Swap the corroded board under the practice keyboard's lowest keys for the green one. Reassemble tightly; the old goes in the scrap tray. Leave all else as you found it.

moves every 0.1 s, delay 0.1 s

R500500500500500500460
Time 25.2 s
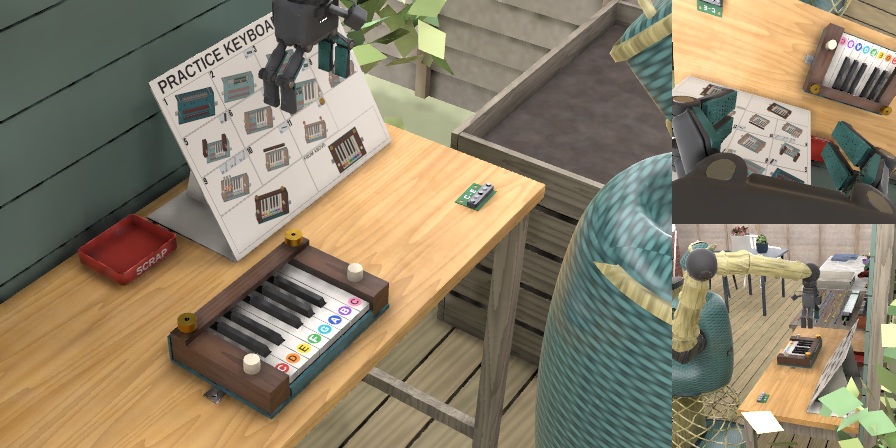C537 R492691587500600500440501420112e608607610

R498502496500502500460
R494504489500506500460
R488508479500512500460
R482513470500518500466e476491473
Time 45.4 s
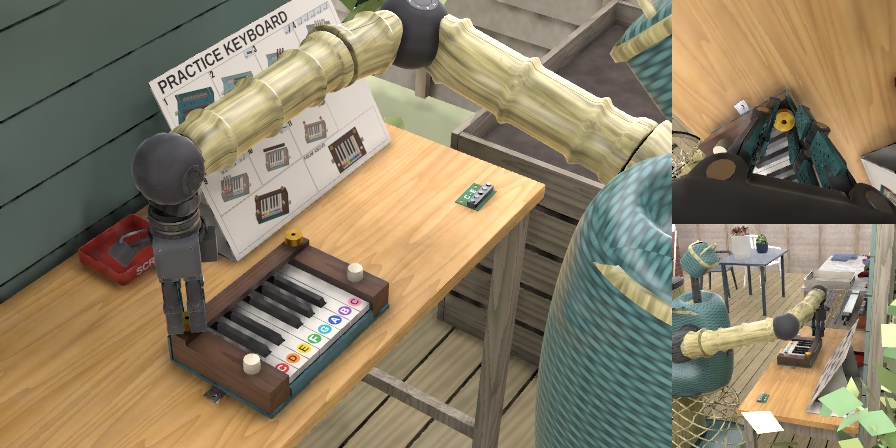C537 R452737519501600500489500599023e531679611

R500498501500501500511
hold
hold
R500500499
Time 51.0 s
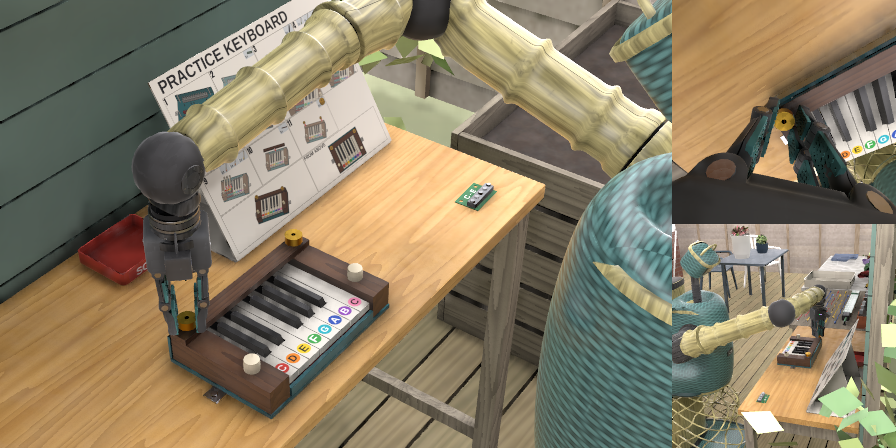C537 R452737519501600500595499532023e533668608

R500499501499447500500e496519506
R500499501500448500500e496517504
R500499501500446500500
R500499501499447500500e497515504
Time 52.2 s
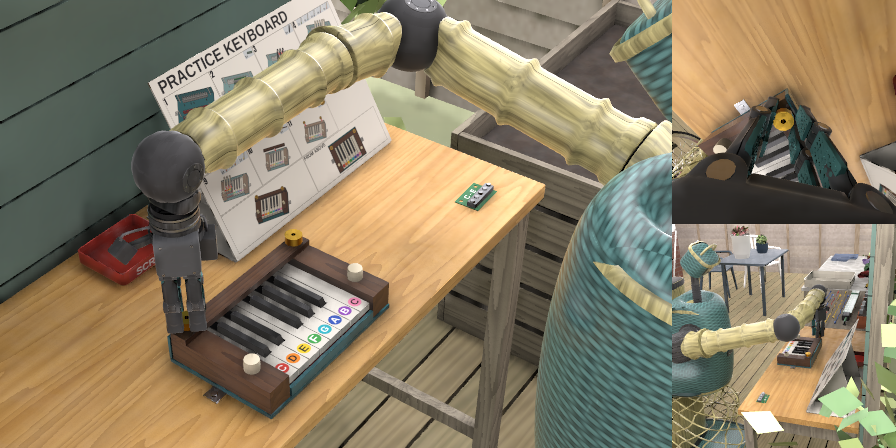C537 R452736520501600500489500599035e531680611

hold
R500500499500501500500
R500500499500514500500
R500500499500535500500e502490498
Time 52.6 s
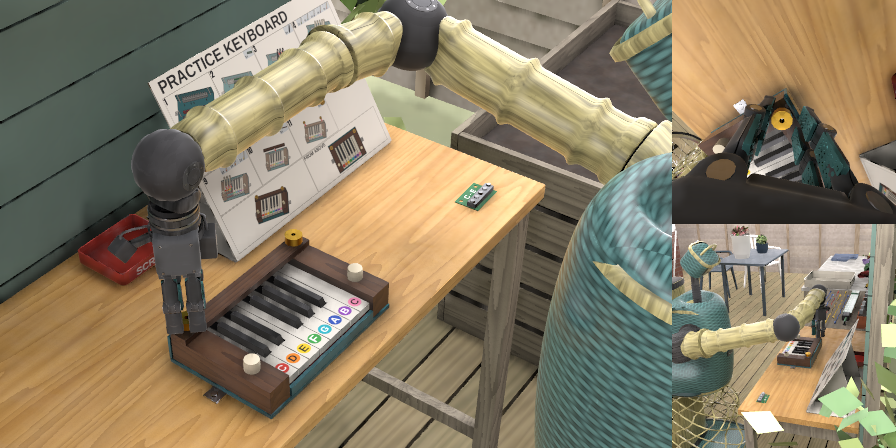C537 R452736520501600500492500600034e531680611

R500499499501549500500e503486497
R501499500501553500500e503485496
R500500500500554500500
R500500500500554500500e504483496
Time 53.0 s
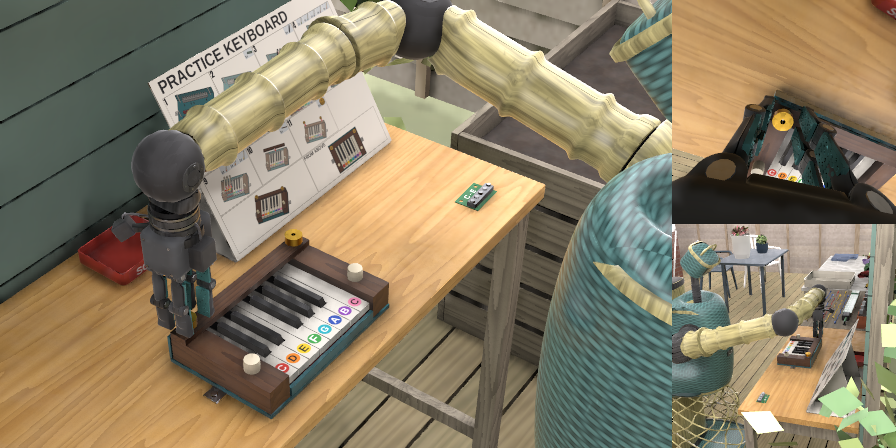C537 R452737520501600500567499574034e532673609

R500499499500553500500e503484495
R500500499500553500500e504483495
R500500500500553500500e504482494
R501499500500554500500
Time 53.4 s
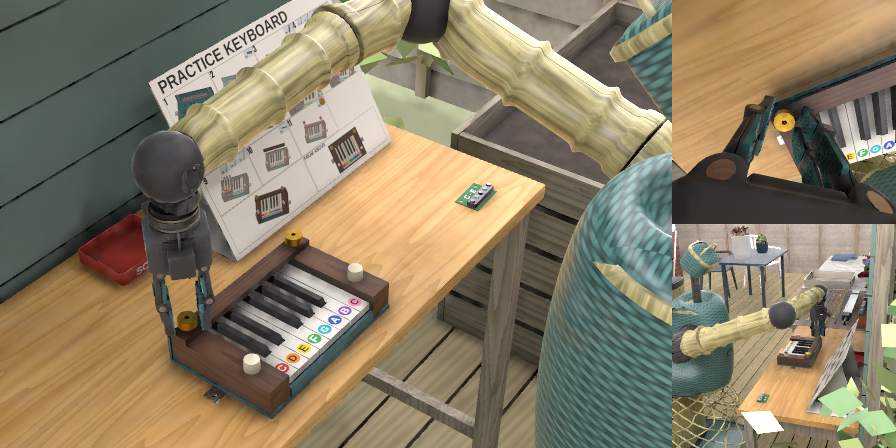C537 R452737519501600500599499514034e533667608

R501499500500553499500e505480492
R500499500500553499500e504481491
R500500500500554500500e505480490
R500500500501554500500e506478488
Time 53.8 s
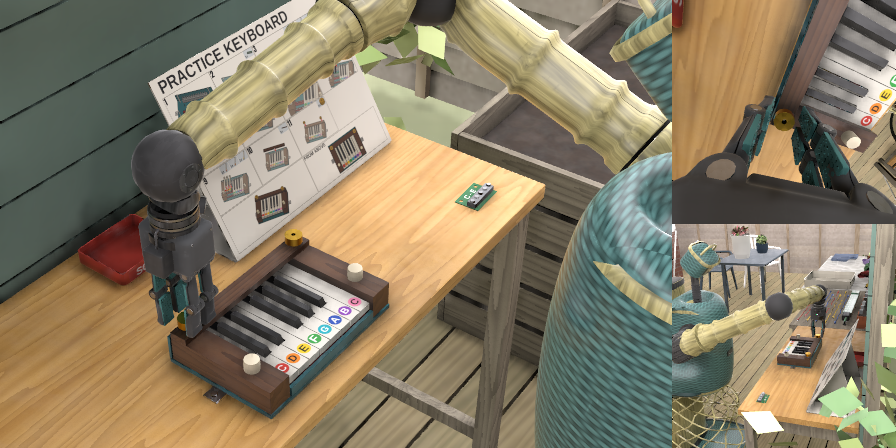C537 R452736520501600500579499439034e536659604

R500499499501555500500e506477486
R500499499500556500500
R500500500500555500500e507475484
R500499500500556500500e506477483
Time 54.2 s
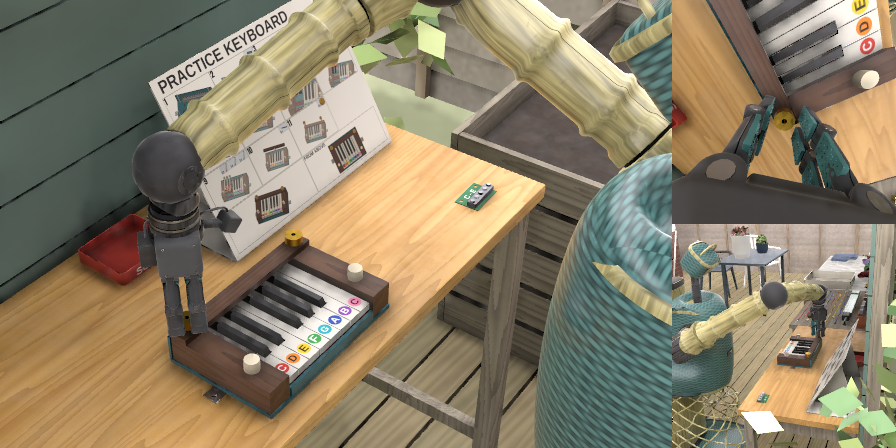C537 R452736519501600500509500400034e538648598

R500500500500556499500
R501500499500556499500e507475477
R501499499501556500500e508475476
R500499500501558500500
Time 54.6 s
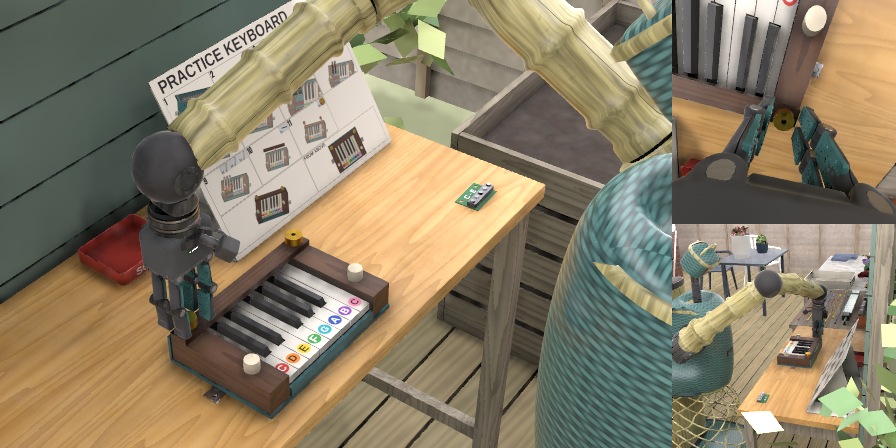C537 R452736519501600500432501427034e541638590

R500500500500559500500e509474469
R500500500500558500500e508477469
R500500501501558500500e508477465
R500499500501553500500
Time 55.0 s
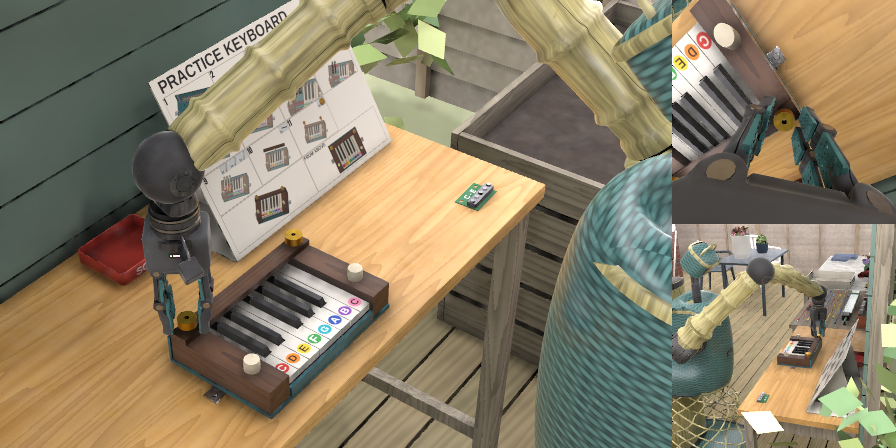C537 R452737520501600500400501506034e545627577

R500499499500531500500
R500499500500510500466
hold
R500500500
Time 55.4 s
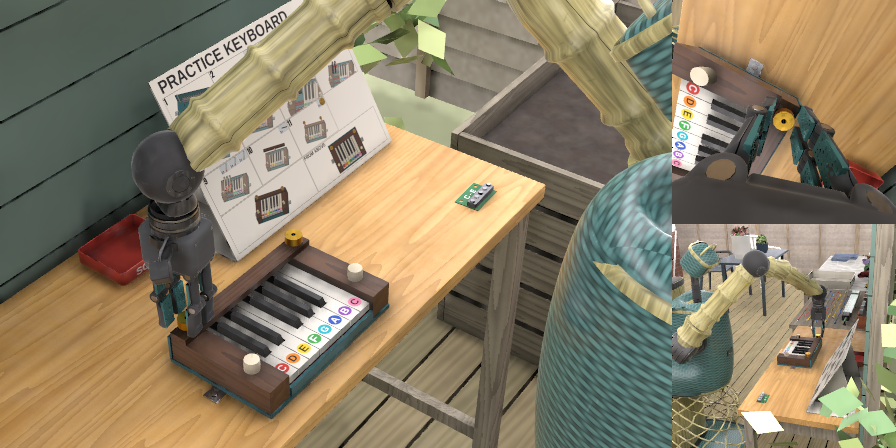C537 R452736520501600500410501543024e547621566

hold
R500500500500495500500
R500500500500473500500e496511521
R500499500500452500500
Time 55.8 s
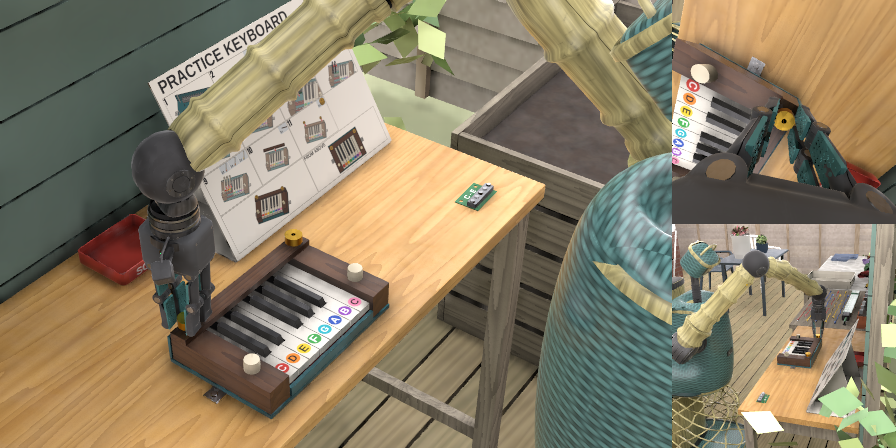C537 R452736520501600501404501527023e546623570

R500499500499443500500e491524539
R500499500498441500500
R500499500498441500500e491529537
R500498500499441500500e491530534
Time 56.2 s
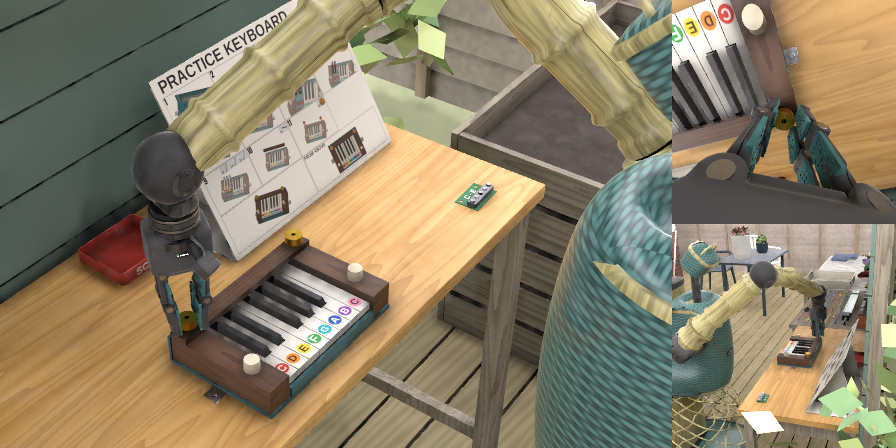C537 R452736519501600501411501454023e544630581

R500498500499443500500
R500498500499444500500e492527526
R500498500499443500500
R500497500499444500500e493527521
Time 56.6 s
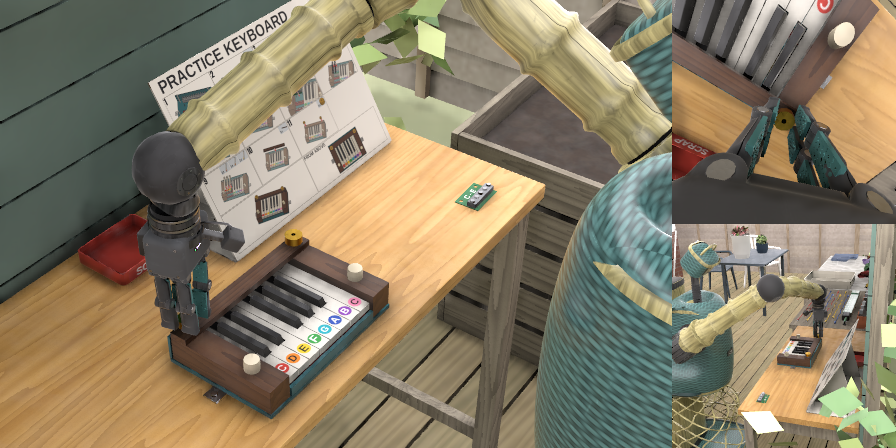C537 R452736519501600501487501401023e539644596

R500497500499444500500
R500497501499444500500e494525517
R500497501499446500500
R500497501499447500500e495523513
